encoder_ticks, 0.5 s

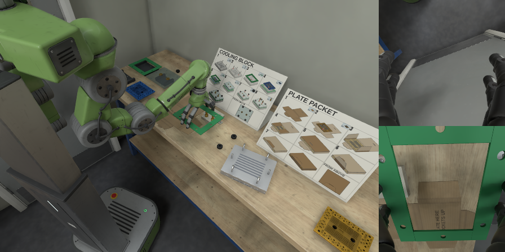R joints 27 -27 86 56 117 151 -68, 417 -370 116, 0 0 -100, -93 37 0, 126, tips 19 -85 140, 18 86 139, -18 86 139, -18 -85 139. L joints 80 -3 -4 122 66 -155 -59, 134 489 -9, 0 0 -100, -70 71 0, 126, tips 18 74 147, 18 -74 147, -18 -74 147, -18 74 147. Torso joints 748. Base. Camera -305 -644 832, 64 28 -71, 41 -91 0
2358,1737,3023,2680,3383,3768,1273,126,19,-85,140,18,86,139,-18,86,139,-18,-85,139,2955,2011,2004,3440,2799,285,1377,126,18,74,147,18,-74,147,-18,-74,147,-18,74,147,748,0,0,2048

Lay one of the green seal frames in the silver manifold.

2548,1832,3045,2560,3386,3760,1019,126,19,-62,148,18,54,149,-18,49,149,-18,-50,150,2955,2010,2006,3441,2802,281,1381,126,18,74,147,18,-74,147,-18,-74,147,-18,74,147,747,0,0,2048
